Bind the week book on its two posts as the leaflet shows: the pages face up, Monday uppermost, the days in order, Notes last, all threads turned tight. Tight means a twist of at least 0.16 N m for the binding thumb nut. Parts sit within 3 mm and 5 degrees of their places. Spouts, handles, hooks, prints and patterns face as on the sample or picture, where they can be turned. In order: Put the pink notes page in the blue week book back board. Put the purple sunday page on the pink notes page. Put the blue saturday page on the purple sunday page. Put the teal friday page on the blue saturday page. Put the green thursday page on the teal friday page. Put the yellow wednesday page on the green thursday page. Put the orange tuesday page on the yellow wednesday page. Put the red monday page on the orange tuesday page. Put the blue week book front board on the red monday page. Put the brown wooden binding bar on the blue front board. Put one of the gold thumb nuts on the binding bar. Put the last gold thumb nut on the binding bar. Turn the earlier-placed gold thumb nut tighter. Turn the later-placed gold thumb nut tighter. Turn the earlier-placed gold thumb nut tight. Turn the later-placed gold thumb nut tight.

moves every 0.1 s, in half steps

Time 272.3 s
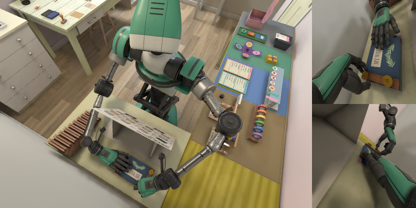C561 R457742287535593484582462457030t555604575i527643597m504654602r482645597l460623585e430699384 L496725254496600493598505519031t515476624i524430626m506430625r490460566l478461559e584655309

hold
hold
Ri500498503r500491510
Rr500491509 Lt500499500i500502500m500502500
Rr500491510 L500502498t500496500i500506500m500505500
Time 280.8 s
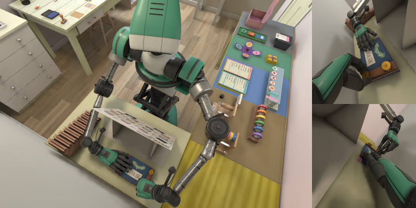C561 R457743287535593485582462457031t555604575i527644595m505655601r482645595l460623585e430699384 L496725253494600496594505466013t523466624i524437625m506439625r491460559l479460553e573660305

Rm500477519r499494507 Lt493469485r499499497l500499498
Lt492469485
Rm500476520l499500500 L500504500502506498500
Rr500493508 L500502498502520498500t491469486r500499499l500499499
L500502498502528500500
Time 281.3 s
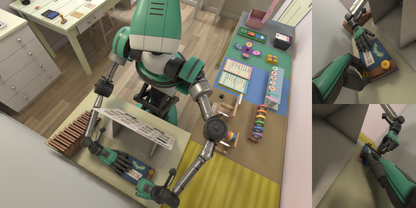C561 R457743287535593485582462457031t555604575i527644596m504654601r482645596l460623585e430699384 L496725253494600497591504459013t523466624i524437625m506439625r490459557l478459551e570660304

Rm500476520 L500504498500524500500t490469485r500499499
Ri500497503r500491510 L502504498500516500500
Rr500492509 L502502498t488469485r500498499
Ri500497503m500476521l501500500
Rm500475521
